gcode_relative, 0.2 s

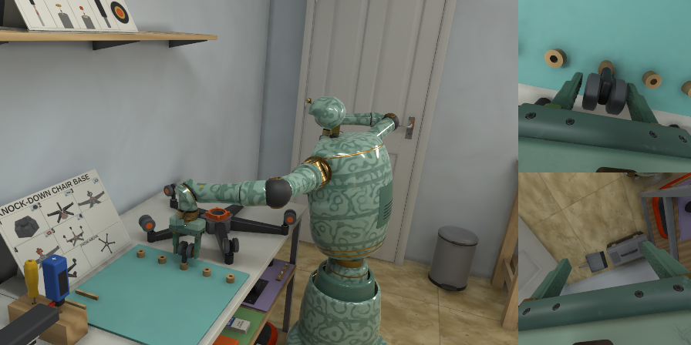R 328 -428 161, 0 -1 -100, 0 100 -1, 110. L 353 643 64, -2 7 -100, 98 20 -1, 66. Base. Camera -477 1608 791, 48 -81 -32, -85 -53 7

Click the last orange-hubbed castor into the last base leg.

T2 G91 G1 X0.7 Y0.0 Z-0.9
